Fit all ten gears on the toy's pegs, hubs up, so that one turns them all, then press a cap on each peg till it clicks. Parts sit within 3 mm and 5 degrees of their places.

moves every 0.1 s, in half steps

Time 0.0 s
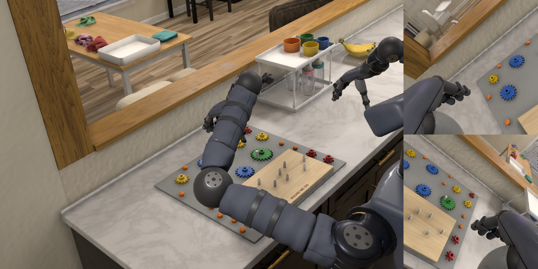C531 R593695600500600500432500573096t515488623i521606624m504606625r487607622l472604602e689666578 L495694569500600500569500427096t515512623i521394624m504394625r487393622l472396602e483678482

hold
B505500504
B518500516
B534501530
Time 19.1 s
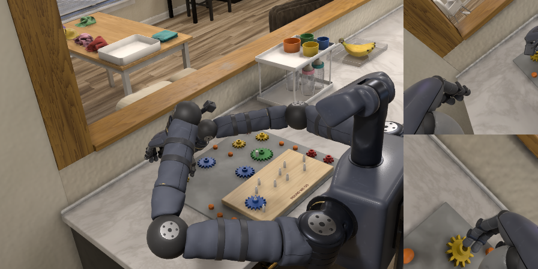C531 R452764621501600500418501557034t515522625i524571625m506571626r490540566l478539559e554710613 L453698541500600500572500430096t515512623i521394624m504394625r487393622l472396602e457686452

R465506525
R480504515
R491502507500502502500
hold
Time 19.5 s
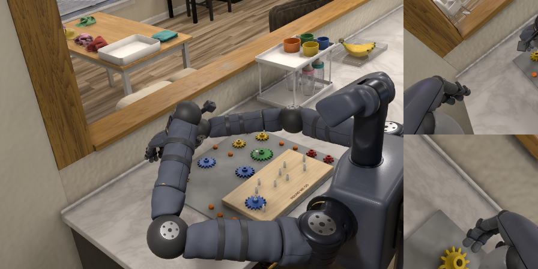C531 R448764624500600500418500557034t515522625i524571625m506571626r490540566l478539559e549711609 L453698541500600500572500430096t515512623i521394624m504394625r487393622l472396602e457686452

hold
hold
R502510498t500506500i500495500m500494500
R502518498
R502522500t500506500i500495500m500494500
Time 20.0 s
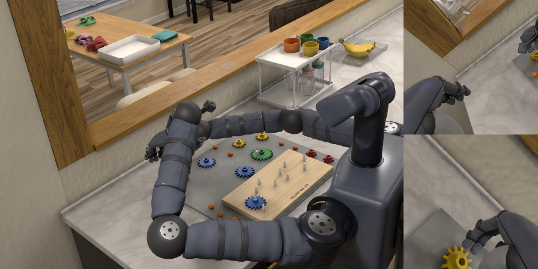C531 R448766624500600500418500557026t515526625i524567625m506567626r490540566l478539559e549712609 L453698541500600500572500430096t515512623i521394624m504394625r487393622l472396602e457686452

R500518500t500505500i500495500m500494500
R500514500t500505500i500495500m500494500
R500508500t500505500i500495500m500494500
R500504500t500501500i500495500m500499500
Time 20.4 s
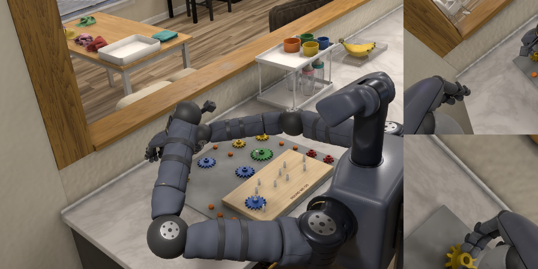C531 R448769624500600500418500557016t515531625i524561625m507561626r490540566l478539559e549713608 L453698541500600500572500430096t515512623i521394624m504394625r487393622l472396602e457686452

Ri500495500m500500499
hold
Rt501510498i499498499m500494498
Rt501516495i499497498m499492497r500500497l501500498
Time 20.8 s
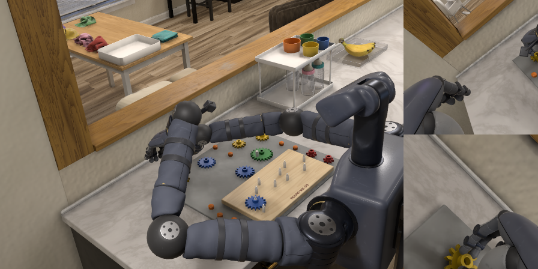C531 R448769624500600500418500557014t515530625i524558626m507561625r490540566l478539559e549713608 L453698541500600500572500430096t515512623i521394624m504394625r487393622l472396602e457686452

hold
Rt501514496i499495498r500500497l501501497
Rm500492497r500500497
Rl500500498
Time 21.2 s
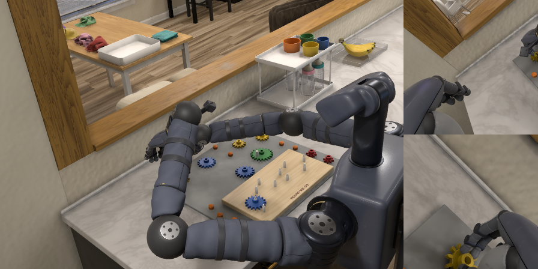C531 R448769624500600500418500557012t515532625i524559625m506561626r490540562l479540556e549713608 L453698541500600500572500430096t515512623i521394624m504394625r487393622l472396602e457686452

R502490500r500500497l500500498
R506478497t500514496l500500498
R521464491i499494498m500491497r500501497l500501498
R542456482r500501497l500501498
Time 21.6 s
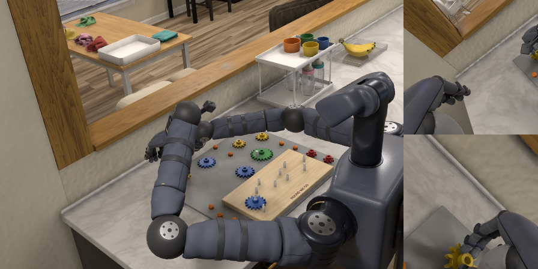C531 R451764622500600500418500557012t515532625i524558625m507561626r490541558l478541553e551711611 L453698541500600500572500430096t515512623i521394624m504394625r487393622l472396602e457686452

R567460473t501516495l500501498
R588470464i498494498m499490496r500501498l500501498
R598478461t501517495i498493498
R599482458r500501499
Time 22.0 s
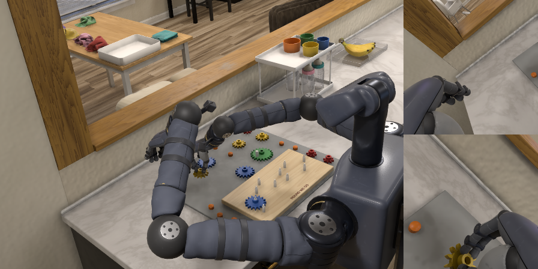C531 R470758615499600500418499557012t515533625i523558625m507560626r490542556l478542551e566708621 L453698541500600500572500430096t515512623i521394624m504394625r487393622l472396602e457686452

R599484456500502498500r499502499
R599484456
R599486458
R599486458
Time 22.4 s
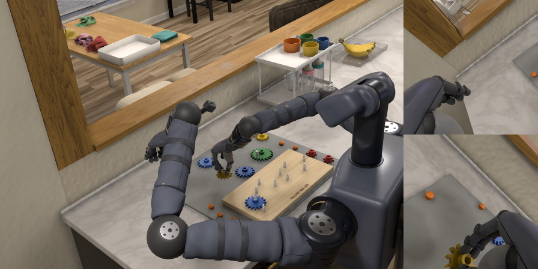C531 R491755606499600501419499558012t515533625i523558625m506560626r489543555l478542551e582706628 L453698541500600500572500430096t515512623i521394624m504394625r487393622l472396602e457686452

R597484459
R591484459
R578488465
R563490473500502498500
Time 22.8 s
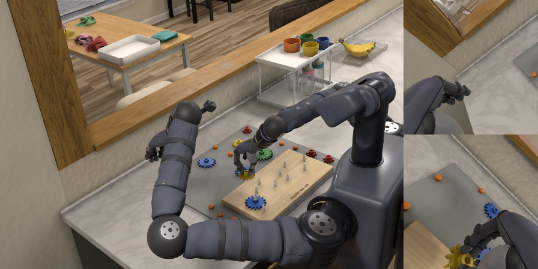C531 R509752598499600501419499558012t515533625i523558625m506560626r489543555l478542551e595705630 L453698541500600500572500430096t515512623i521394624m504394625r487393622l472396602e457686452

R542494482
R525496489
R511498494
hold
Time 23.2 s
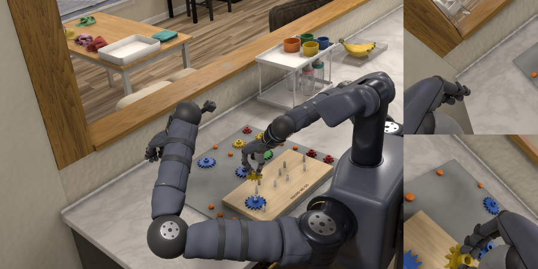C531 R514751596500600501419499559012t515533625i523558625m506560626r489543555l478542551e598704631 L453698541500600500572500430096t515512623i521394624m504394625r487393622l472396602e457686452

hold
hold
Rt500517494
hold
hold
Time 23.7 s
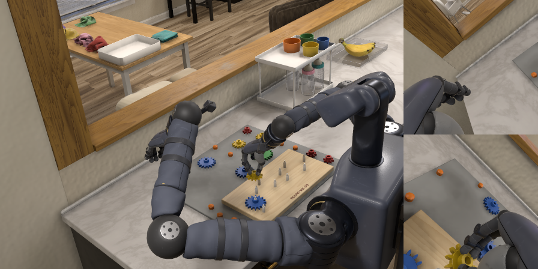C531 R514751596500600501419500559012t515533625i523558625m506561626r489543555l478542551e598704631 L453698541500600500572500430096t515512623i521394624m504394625r487393622l472396602e457686452

R501504492
R502510484502500500500
R503520475504498499500
R502526473506498499500
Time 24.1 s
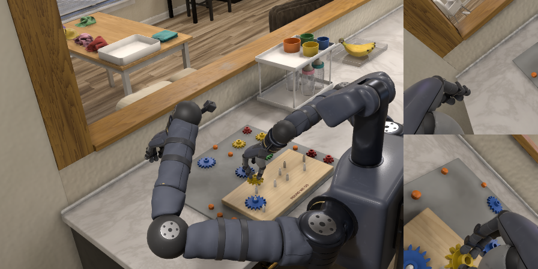C531 R514754592500600502419499558012t515533625i523558625m506561626r489543555l478542551e596705630 L453698541500600500572500430096t515512623i521394624m504394625r487393622l472396602e457686452

R503524479
R503520490502500500500
R502516498
R500514500
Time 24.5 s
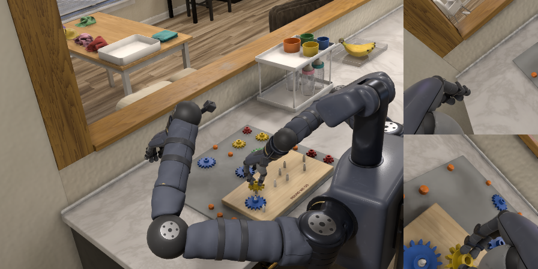C531 R514758590501600504419498558012t515533625i523558625m506561626r489543555l478542551e593708630 L453698541500600500572500430096t515512623i521394624m504394625r487393622l472396602e457686452

R500514500
R500516500
R500518500
R500522500
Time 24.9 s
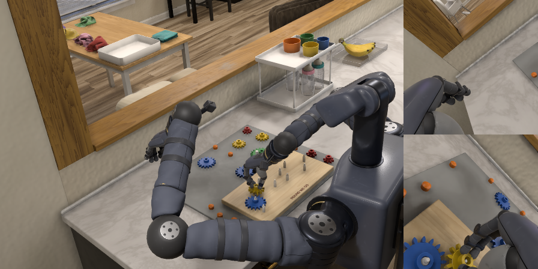C531 R514762590501600504419498558012t515533625i523558625m506561626r489543555l478542551e594710630 L453698541500600500572500430096t515512623i521394624m504394625r487393622l472396602e457686452

R500520500
R500516500
hold
hold
R500502500
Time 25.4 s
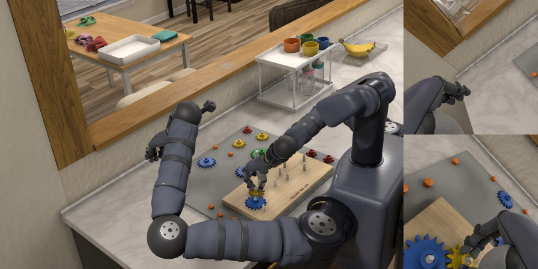C531 R514764590500600504419498558012t515532625i523558625m506560626r489543555l478542551e593711630 L453698541500600500572500430096t515512623i521394624m504394625r487393622l472396602e457686452

hold
Rt500513496i500496498m499492496
Rt500504499i500499500m500497499
R500500500t500499500i500501500m500501500
Rt500498500i499502500m500502500
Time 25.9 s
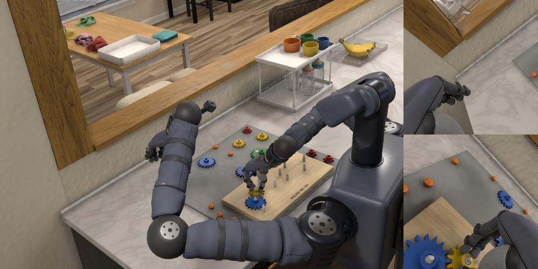C531 R514764590501600504419498558015t515531625i524559625m506562626r489543555l478542551e593711630 L453698541500600500572500430096t515512623i521394624m504394625r487393622l472396602e457686452

Rt500497500i500503500m500503500
Rt500496500i500504500m500504500
Rt500491500i500511500m500510500r500498504l501498503
R500498500t500494499m500508499l500499503
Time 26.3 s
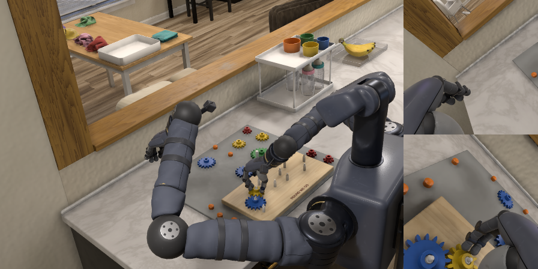C531 R514764590501600504419498558030t515524625i523567625m506569626r490542558l478541552e593711630 L453698541500600500572500430096t515512623i521394624m504394625r487393622l472396602e457686452

R500496500r500498507l501498505
R500488500m500501500r500500504l500499503
R500478502r500500502
R501464508r500500502l500500502
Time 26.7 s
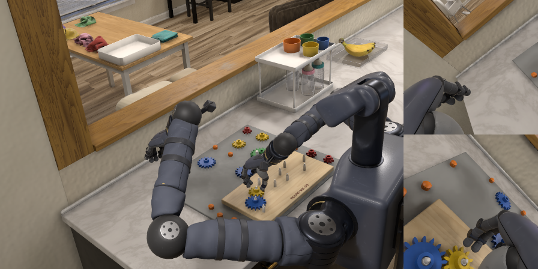C531 R514761591501600504419498558034t515522624i523571625m506572626r490541562l478540556e593710630 L453698541500600500572500430096t515512623i521394624m504394625r487393622l472396602e457686452

R499458520
R495466549500504500500r500500502
R492482576500508500500r500500502l501500501
R490496594498514500500l501500501
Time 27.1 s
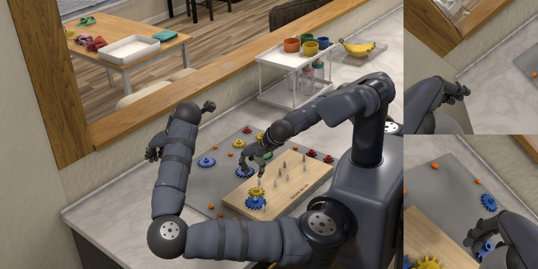C531 R513755602501600504421498561034t515522624i523571625m506572626r490541565l478540558e599706631 L453698541500600500572500430096t515512623i521394624m504394625r487393622l472396602e457686452

R488508605498518500500
R488514607498520502500r500499501l500500501
R488514607500520502500
R488512607500520502500
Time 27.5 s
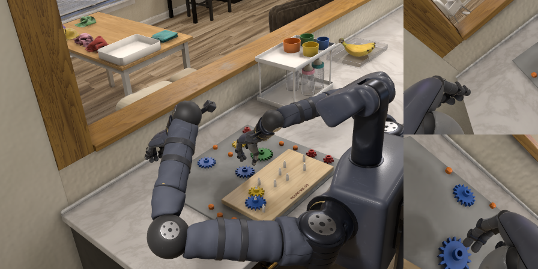C531 R510758625501600502431499572034t515522624i523571625m506572626r490540566l478540559e605707631 L453698541500600500572500430096t515512623i521394624m504394625r487393622l472396602e457686452

R488512607498520500500
R488514607498520500500
R488514605500520502500
R488514605500520502500
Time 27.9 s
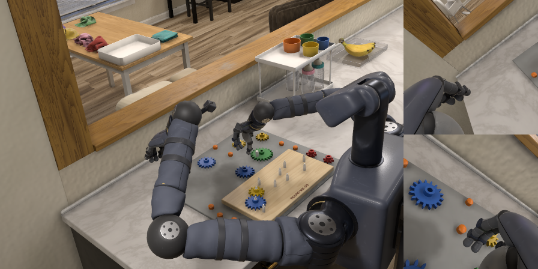C531 R508761648500600501442500582034t515522624i523571625m506572626r490540566l478540559e604708631 L453698541500600500572500430096t515512623i521394624m504394625r487393622l472396602e457686452

R488512605500520502500
R489512598500518502500
R490510588500514500500
R491508572
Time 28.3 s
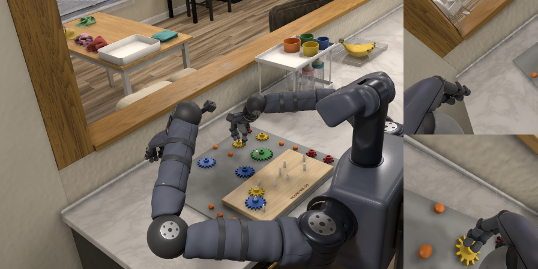C531 R506763668501600500452501588034t515522624i523571625m506572626r490540566l478540559e598709630 L453698541500600500572500430096t515512623i521394624m504394625r487393622l472396602e457686452

R493506555
R495504537502502502500
R497502521
R499500510
